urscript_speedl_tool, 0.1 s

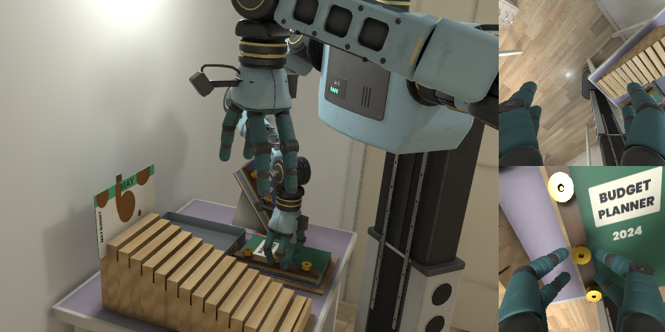R 116 601 1049, -1 100 0, 58 1 81, 33, tips 19 -25 132, 19 24 131, -19 24 131, -19 -24 131. L 21 220 620, 0 100 0, -40 0 92, 112, tips 19 66 131, 19 -66 131, -19 -66 131, -19 66 131. Base. Camera 663, 2 33 94, 100 -6 0

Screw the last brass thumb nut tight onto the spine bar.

speedl(in_tool([0.001, 0.034, 0.001, 0.01, 0.00, -1.87]), a=5) # right
rq_move(179) # right
set_thumb([0.000, 0.000, 0.000]) # right
set_index([0.000, 0.000, 0.000]) # right
set_middle([0.000, 0.000, 0.000]) # right
set_ring([0.000, 0.000, 0.000]) # right
speedl(in_tool([0.000, 0.000, 0.000, 0.00, 0.00, 0.00]), a=5) # left
rq_move(0) # left
set_thumb([0.000, 0.000, 0.000]) # left
set_index([0.000, 0.000, 0.000]) # left
set_middle([0.000, 0.000, 0.000]) # left
set_ring([0.000, 0.000, 0.000]) # left
set_base([0.000, 0.000, 0.00])
